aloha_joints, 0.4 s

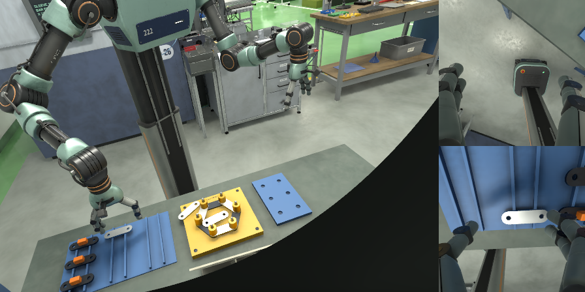R joints -25 48 99 45 -71 128, 301 -466 72, 0 0 -100, -51 -86 0, 95, tips 0 -57 146, 12 55 147, -12 55 147. L joints 18 4 97 5 -115 91, 496 259 210, 0 0 -100, 0 -100 0, 126, tips 0 75 145, 12 -74 147, -12 -74 147. Torso joints 945. Base. Camera 937 -578 680, -61 55 -58, 73 67 -14
[0.312, 0.075, 1.692, 0.080, -2.005, 1.581, 1.00, 0.000, 0.075, 0.145, 0.012, -0.074, 0.147, -0.012, -0.074, 0.147, -0.437, 0.846, 1.728, 0.792, -1.237, 2.235, 0.75, 0.000, -0.057, 0.146, 0.012, 0.055, 0.147, -0.012, 0.055, 0.147, 0.945, 0.000, 0.000, 0.000]

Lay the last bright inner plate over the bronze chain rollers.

[0.312, 0.074, 1.692, 0.078, -2.004, 1.581, 1.00, 0.000, 0.075, 0.145, 0.012, -0.074, 0.147, -0.012, -0.074, 0.147, -0.487, 0.857, 1.671, 0.814, -1.149, 2.195, 0.76, 0.000, -0.057, 0.146, 0.012, 0.056, 0.147, -0.012, 0.056, 0.147, 0.945, 0.000, 0.000, 0.000]
